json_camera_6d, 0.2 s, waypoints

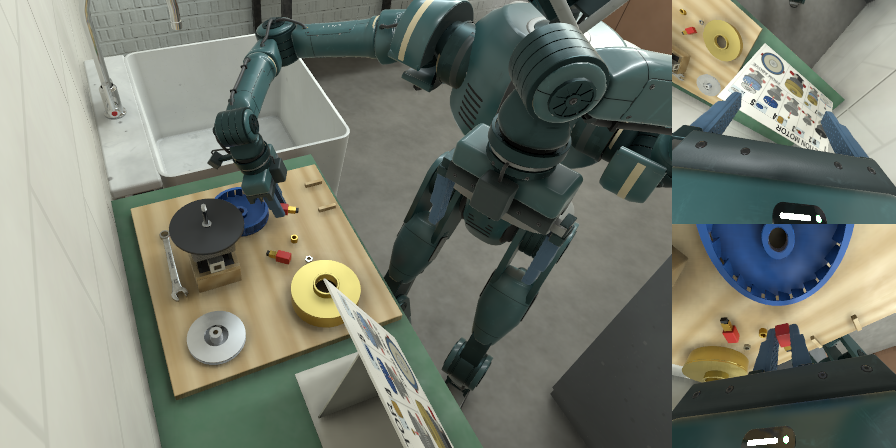R -115 -35 1044, 28 64 72, 4 -75 66, 17. L 162 18 566, -6 66 75, 75 53 -40, 110. Base. Camera 839, 6 -66 -75
{"right": {"position": [-0.115, -0.035, 1.044], "rotation": [-0.960, 0.148, 0.236, 0.044, -0.754, 0.656], "gripper": 0.017}, "left": {"position": [0.162, 0.018, 0.566], "rotation": [0.663, -0.533, 0.525, 0.746, 0.531, -0.403], "gripper": 0.110}, "base": [0.000, 0.000, 0.000]}

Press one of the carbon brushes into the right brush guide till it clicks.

{"right": {"position": [-0.127, -0.051, 1.021], "rotation": [-0.948, 0.080, 0.307, 0.148, -0.744, 0.652], "gripper": 0.000}, "left": {"position": [0.162, 0.018, 0.566], "rotation": [0.663, -0.533, 0.525, 0.746, 0.531, -0.403], "gripper": 0.110}, "base": [-0.001, 0.000, 0.000]}
